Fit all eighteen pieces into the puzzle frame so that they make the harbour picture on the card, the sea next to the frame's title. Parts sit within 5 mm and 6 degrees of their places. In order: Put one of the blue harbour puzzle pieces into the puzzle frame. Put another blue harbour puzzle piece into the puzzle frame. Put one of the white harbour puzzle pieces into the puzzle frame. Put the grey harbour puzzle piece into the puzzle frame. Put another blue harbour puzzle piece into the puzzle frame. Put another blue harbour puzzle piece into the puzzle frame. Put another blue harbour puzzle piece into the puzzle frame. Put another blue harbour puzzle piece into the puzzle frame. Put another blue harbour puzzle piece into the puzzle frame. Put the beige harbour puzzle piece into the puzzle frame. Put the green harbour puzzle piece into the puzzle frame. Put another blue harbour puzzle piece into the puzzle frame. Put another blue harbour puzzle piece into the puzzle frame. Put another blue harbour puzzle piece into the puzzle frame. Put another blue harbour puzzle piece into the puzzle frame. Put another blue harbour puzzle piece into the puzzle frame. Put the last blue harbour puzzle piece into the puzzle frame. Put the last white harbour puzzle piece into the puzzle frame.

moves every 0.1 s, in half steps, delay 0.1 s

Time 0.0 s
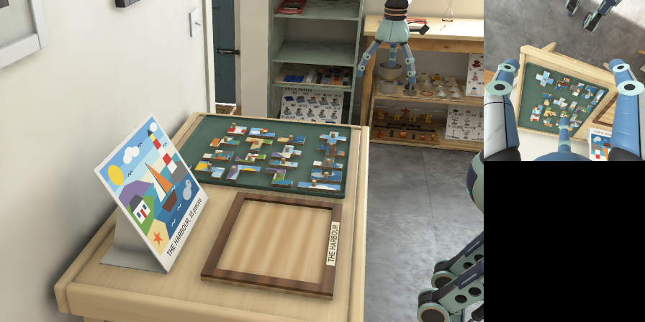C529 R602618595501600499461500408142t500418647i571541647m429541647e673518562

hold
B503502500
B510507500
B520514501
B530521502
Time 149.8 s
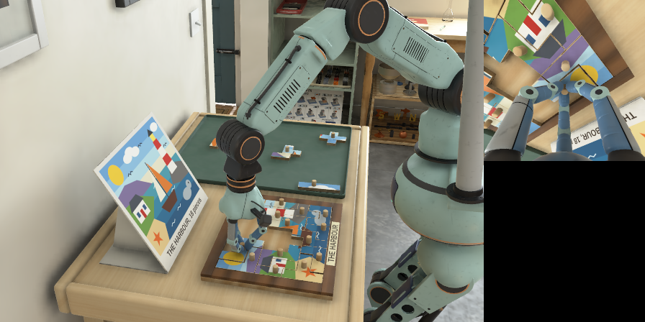C529 R499674474502600501400502497007t500490646i510506646m489506646e557559511

hold
R500500498500498500500
hold
R500500498500498500500
Rt500506497i493496497m508495496
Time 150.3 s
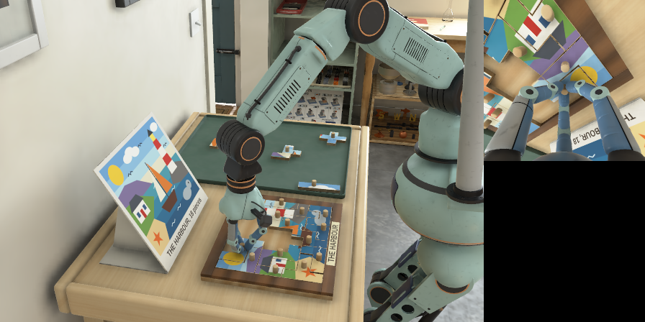C529 R499674473502600501400502496007t500490646i510506646m489506646e557559511

Rt500502499i498499499m503498499
Rt500499500i501501500m499501500
Rt500497500i503502500m497502500
Rt500495500i504502500m496502500
Rt500493500i506503500m495503500
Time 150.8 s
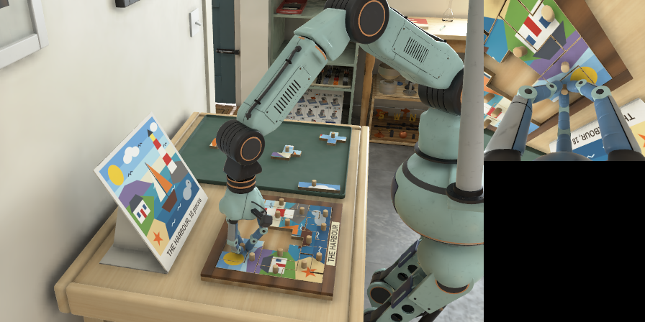C529 R499674473502600501400502495013t500486646i512508646m486507646e557559511

Ri504502500m497502500
hold
hold
hold
R500486500
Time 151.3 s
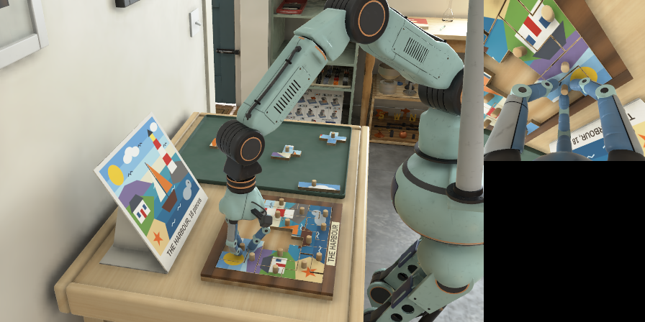C529 R499674473502600501400502495022t500481646i516510646m483509646e557559511

R500472502
R502466510
R506468522498500502500
R512474542
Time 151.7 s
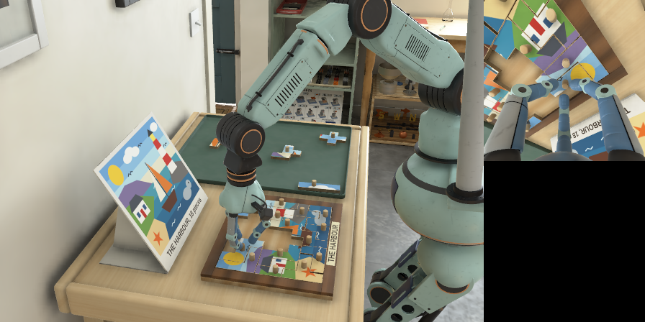C529 R499669474502600501400502495022t500481646i516510646m483509646e558556512

R519482564
R525492588500502500500
R529498608
R531500612
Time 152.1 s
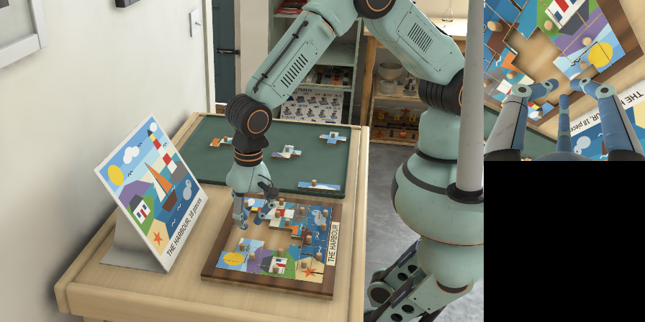C529 R504665490500600499400500496022t500481646i516510646m483509646e563545524

R533500614
R531500614502502500500
R531500616
R533500614
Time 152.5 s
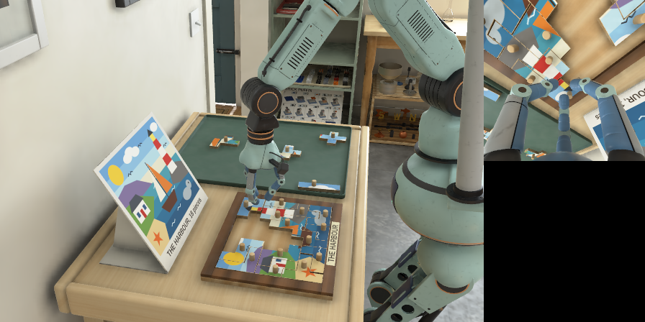C529 R510665512500600499400500497022t500481646i516510646m483509646e567540534

R533500616
R531500614502502500500
R531500614
R531500614502502498500
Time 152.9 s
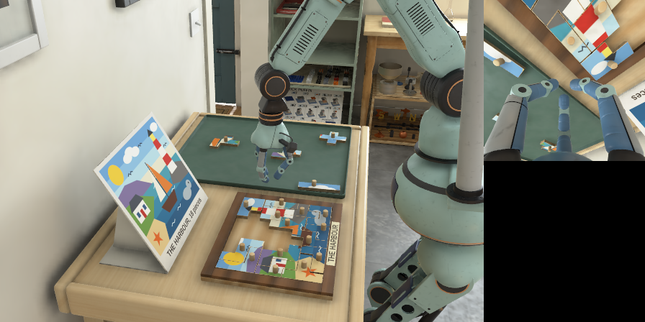C529 R517665537500600499400500498022t500481646i516510646m483509646e572535545

R531500614
R531500614
R531500616502502500500
R531500614
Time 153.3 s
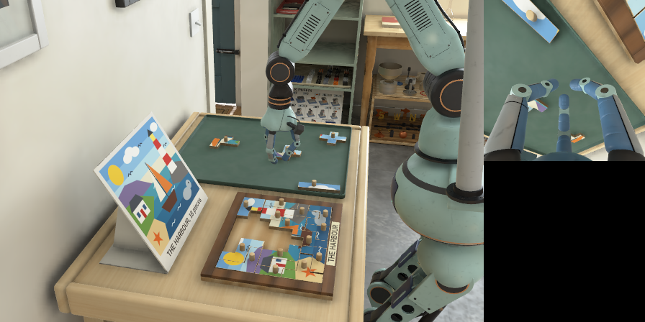C529 R526665565500600499400500499022t500481646i516510646m483509646e578533558

R531500612
R527504596
R521510576
R513514550502502498500
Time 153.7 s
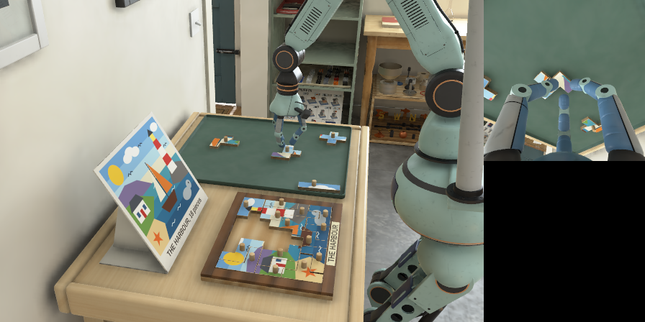C529 R532666586500600499400500499022t500481646i516510646m483509646e580533565

R506516530
R502516512502500500500
R500512504
R500506500
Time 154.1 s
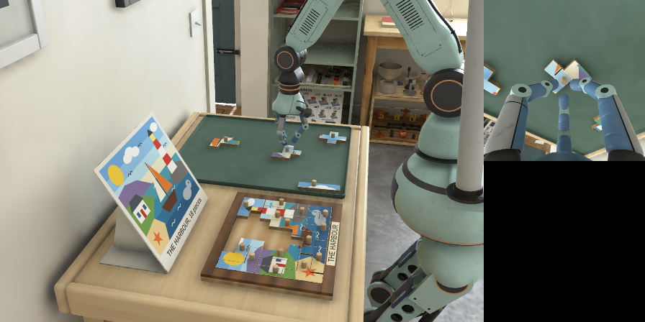C529 R534669593501600499400501500022t500481646i516510646m483509646e578535570

R500502500
hold
hold
R500512500
R500524498500502500500
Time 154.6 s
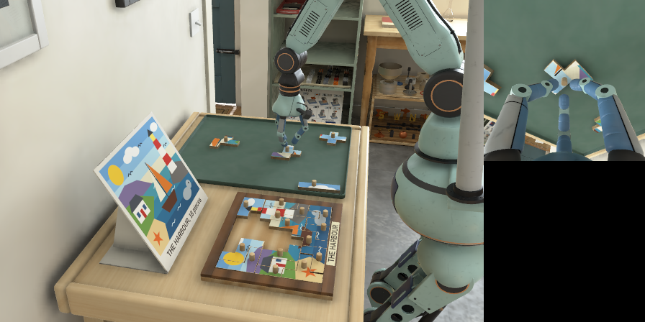C529 R534670593500600500400500500022t500481646i516510646m483509646e578535570

R500528498
R500522500
R500514500
R500504500
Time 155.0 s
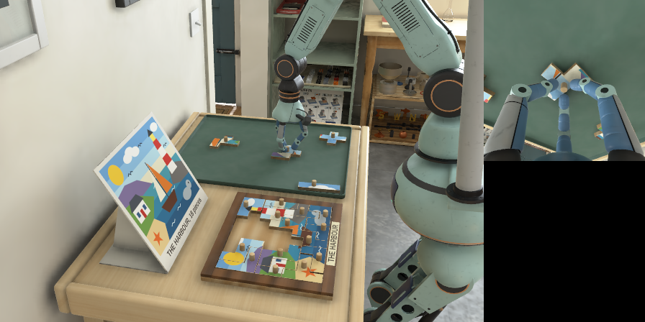C529 R534675593500600499400500501022t500481646i516510646m483509646e574538571

hold
Rt500505500i497498500m504498500
hold
Rt500505500i497498500m504498500
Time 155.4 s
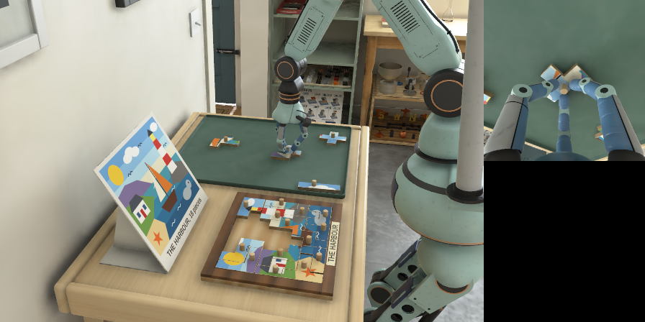C529 R534675593500600500400500501017t500484647i514509646m485508647e574538571

Rt500505500i497498500m504498500
Rt500505500i497498500m504498500
Rt500505500i496498500m504498500
Rt500501500i496498500m501500500
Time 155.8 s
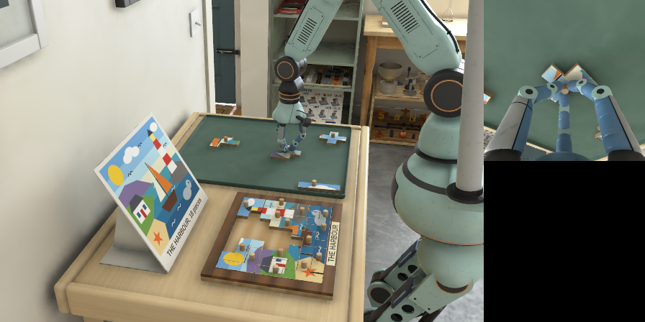C529 R534675593500600500400500501010t500489647i512507646m488507647e574538571

Rt500503498i497498498m504498497
Rt500506496i493496495m508495495
Rm509495495
Rm508495496
hold
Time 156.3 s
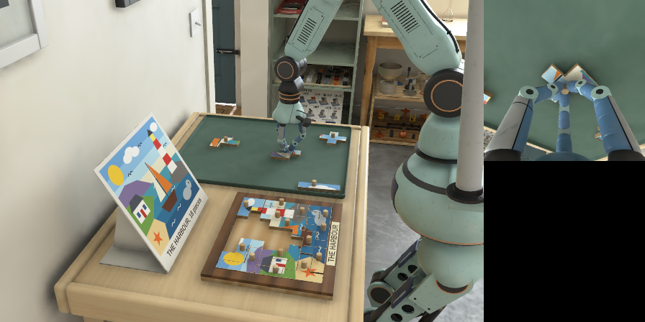C529 R534675593500600500400500501007t500490646i511506646m489506646e574538571

hold
R500484500
R500468498
R500458490500496500500
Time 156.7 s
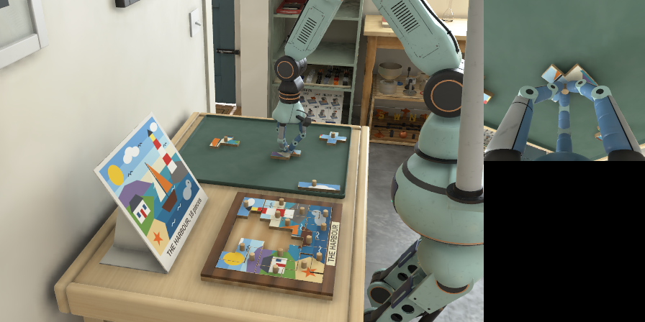C529 R533673593500600500400500501007t500490646i511506646m489506646e576537570

R496456478500490500500t500506497i493496496
R490462458500482498500m509495495
R485472436500472500500i492495496
R479484412498462500500t500507497
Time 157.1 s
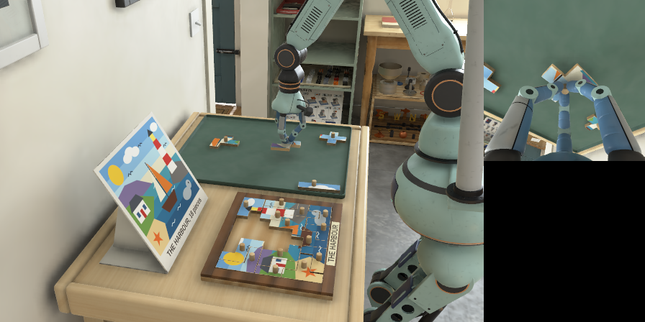C529 R532664586501600500400501491007t500490646i511506646m489506646e581532564

R475494394498454500500i491495496m509494495
R475500388500452500500t500508496i491495495m510494494
R475500386500452500500i490495494
R475500384498450500500
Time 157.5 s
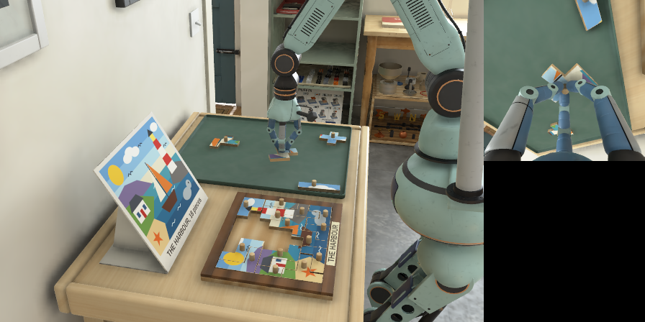C529 R527663564501600500409501458007t500490646i511506646m489506646e579531554

R473500384498450500500
R473500384498450500500
R473502384498452500500
R473502386498452500500
